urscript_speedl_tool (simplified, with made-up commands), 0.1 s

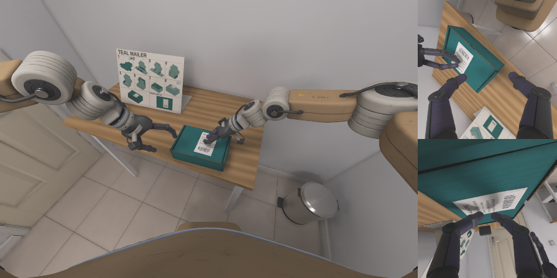R -5 474 375, -65 74 16, -42 -17 -89, 12, tips 0 -15 146, 0 14 147. L -164 405 301, 43 89 17, -83 46 -32, 79, tips 0 48 146, 0 -47 146. Base. Head 0 52. Camera 1432, 0 79 62, 100 0 0

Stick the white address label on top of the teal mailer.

right: speedl(in_tool([0.032, 0.120, 0.018, 0.00, 0.00, 0.00]), a=5)
right: rq_move(229)
right: set_thumb([0.000, 0.000, 0.000])
right: set_index([0.000, 0.000, 0.000])
left: speedl(in_tool([0.019, 0.088, -0.094, 0.02, -0.48, 1.11]), a=5)
left: rq_move(95)
left: set_thumb([0.000, 0.000, 0.000])
left: set_index([0.000, 0.000, 0.000])
set_base([0.000, 0.000, 0.00])
set_head([0.00, 0.00])
